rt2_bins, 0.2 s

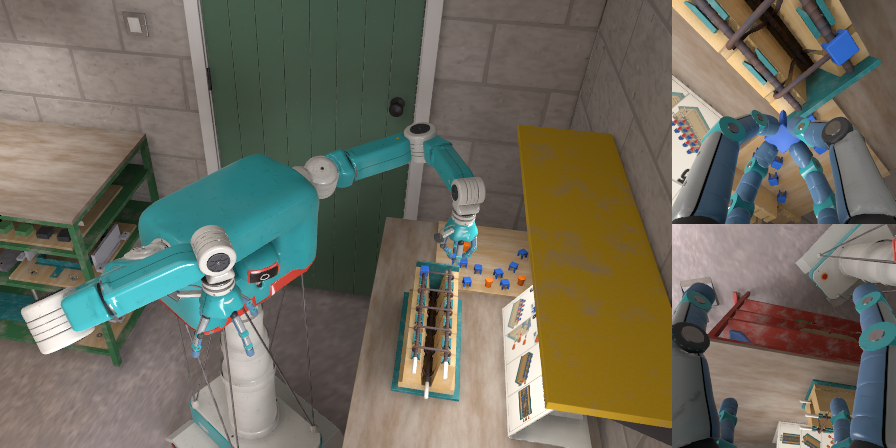R 322 -266 369, 0 1 -100, 0 100 1, 126, tips 0 -73 123, 72 0 123, 0 72 123, -72 0 123. L 428 418 200, 0 1 -100, -80 -61 0, 16, tips 0 13 123, 15 0 123, 0 -17 123, -15 0 122. Base. Camera 1027 -716 1287, -53 58 -62, 73 69 1

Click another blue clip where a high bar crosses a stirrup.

0 128 128 128 128 128 128 0 128 128 128 128 128 128 128 128 128 128 128 128 128 119 120 127 128 117 251 128 128 128 128 128 128 128 128 128 128 128 128 128 128 128
